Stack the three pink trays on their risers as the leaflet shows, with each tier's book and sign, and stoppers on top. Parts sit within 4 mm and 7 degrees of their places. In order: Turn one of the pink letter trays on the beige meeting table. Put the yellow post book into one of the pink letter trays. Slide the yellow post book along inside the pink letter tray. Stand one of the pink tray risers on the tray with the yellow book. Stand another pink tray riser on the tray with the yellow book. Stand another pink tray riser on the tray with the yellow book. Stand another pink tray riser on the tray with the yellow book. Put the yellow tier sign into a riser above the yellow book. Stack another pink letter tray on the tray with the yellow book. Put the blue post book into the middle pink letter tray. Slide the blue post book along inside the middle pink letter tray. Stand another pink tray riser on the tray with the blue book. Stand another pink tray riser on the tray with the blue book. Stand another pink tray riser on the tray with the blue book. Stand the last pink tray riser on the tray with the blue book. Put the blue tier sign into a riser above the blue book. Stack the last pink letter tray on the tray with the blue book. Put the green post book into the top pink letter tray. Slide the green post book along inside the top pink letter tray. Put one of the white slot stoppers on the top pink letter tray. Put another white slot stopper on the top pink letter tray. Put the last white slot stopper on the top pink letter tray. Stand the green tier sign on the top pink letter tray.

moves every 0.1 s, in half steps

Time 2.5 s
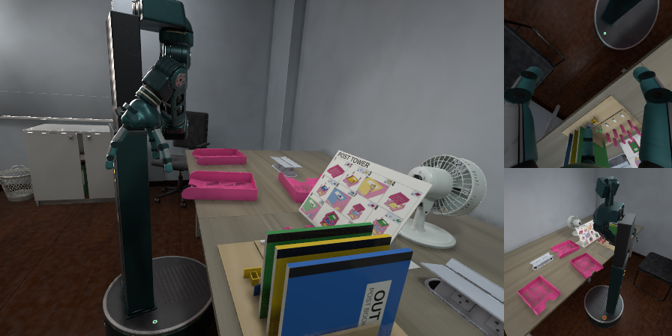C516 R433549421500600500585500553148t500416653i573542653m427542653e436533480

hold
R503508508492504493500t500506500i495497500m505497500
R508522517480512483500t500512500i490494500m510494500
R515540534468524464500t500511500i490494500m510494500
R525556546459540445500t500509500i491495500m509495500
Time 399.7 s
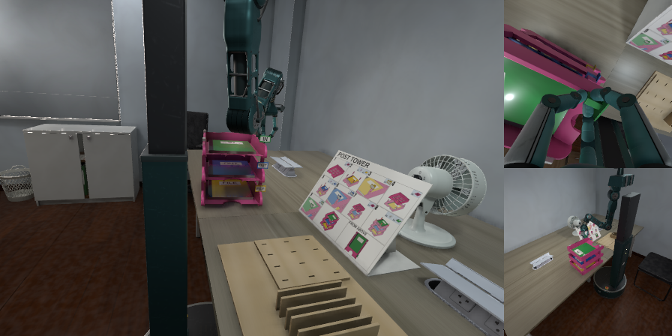C516 R517544523501600499515499401008t500490652i512507651m489506651e496520454

R500510500
R500500500
Rt500500501
hold
Rt500501501
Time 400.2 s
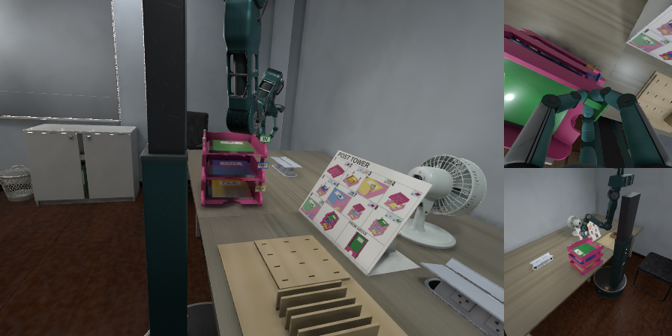C516 R517544523501600499515499401008t500489653i512507651m489506651e496520454

hold
Rt500502500
Rt500503498
R501502502
R500504500
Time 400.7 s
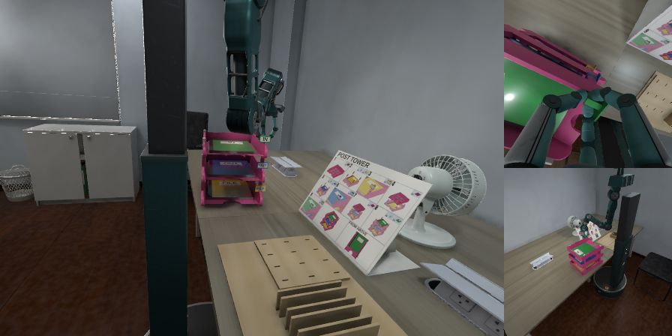C516 R517544523501600499515499401008t500490653i512507651m489506651e496520454

R500506500
R500508500
hold
hold
hold
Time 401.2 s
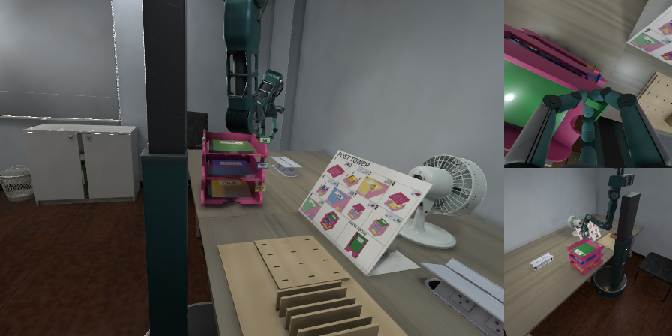C516 R517545523501600499515499401008t500489653i512507651m489507651e496520454

Rt500491498i507504499m493504499
hold
Rt500490498i507504499m493504499
Rt500490501i509505501m491505500
Rt500495502i504502502m495503502
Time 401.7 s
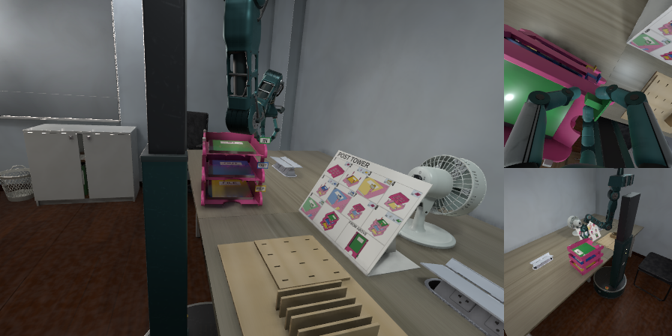C516 R517545523501600499515499401031t500476651i521512651m480512650e496520454

Rm498501502
hold
Rt500501500i499499501
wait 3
R500480500t500497500i502501500m498501501
R500460500t500491500i507504500m493504501
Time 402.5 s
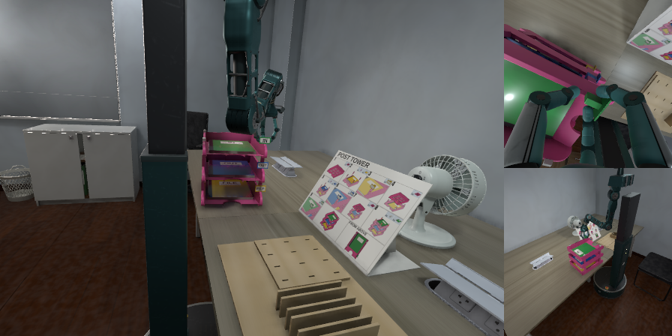C516 R517544523501600499515499401032t500476653i521512653m479512652e496520454

R500442500t500486500i512507500m488507500
R500438500
R500444500
R500460500
R500480500
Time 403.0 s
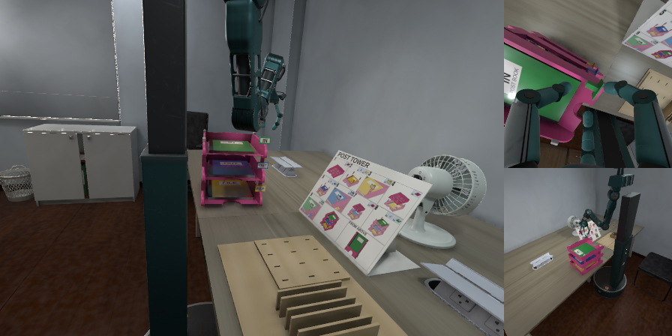C516 R517531523501600499515499401059t500462653i533519653m467519652e500518462

hold
hold
R500500500
R502498503t500498500i502501500m498501500
R514490515t500492500i507504500m493504500
R524482529t500490500i509505500m492505500
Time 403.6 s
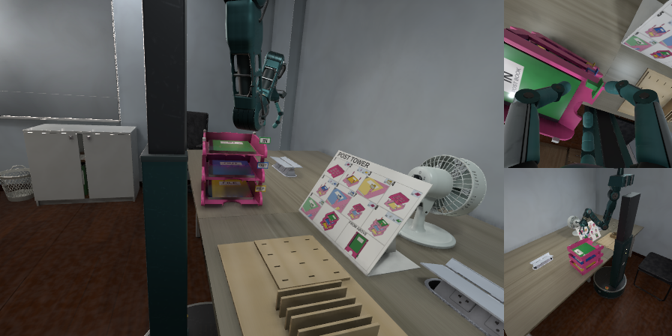C516 R518529524501600499515499401064t500459653i535520653m465520652e501518465

R537472547
R546466558
R551462562
R553462561
R549464559
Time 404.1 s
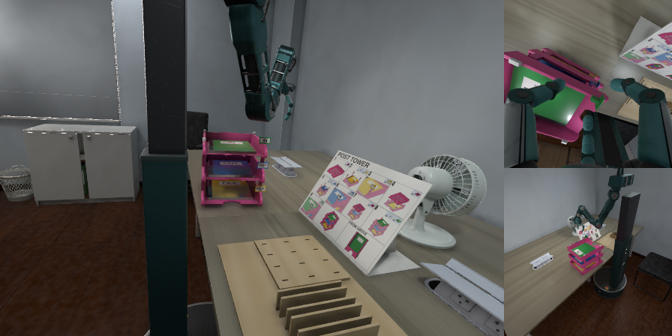C516 R530521538500600499515499401079t500452653i542524653m459524652e511511481

R545466554
R534472542
R523480528
R511490514
hold
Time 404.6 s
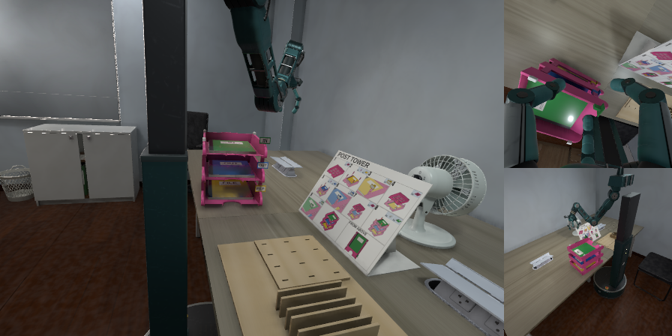C516 R537515547500600499515499401080t500452653i542524653m459524652e517504490

R500500500
hold
hold
hold
hold
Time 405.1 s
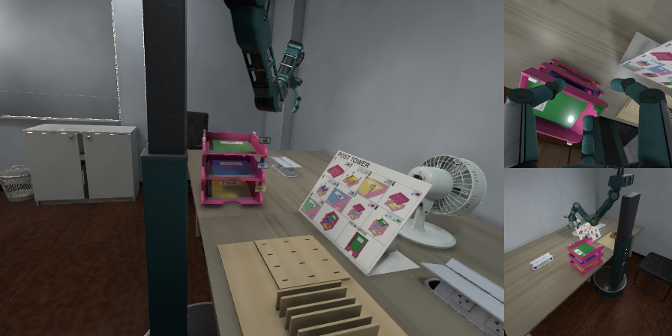C516 R537515547501600499515499401080t500452653i542524653m459524652e517504490

hold
hold
hold
hold
hold
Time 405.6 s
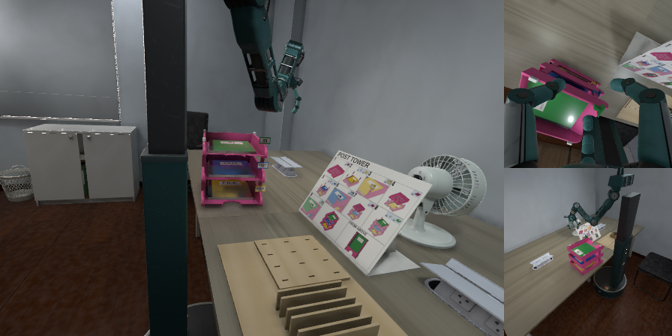C516 R537515547501600499515499401080t500452653i542524653m459524652e517504490

done
